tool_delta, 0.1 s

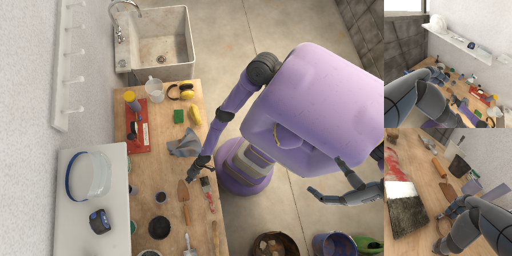R 11 1448 175, 0 100 0, -72 1 -69, 60, tips 17 3 106, 26 78 106, 7 78 106. L 350 613 73, -43 61 67, 55 -41 73, 83, tips 17 11 104, 26 -92 107, 7 -92 107. Camera 1463, 0 95 32, 100 0 0

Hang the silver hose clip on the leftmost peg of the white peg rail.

R498500501500500500498t500503500i500497500m500497500 L500500500
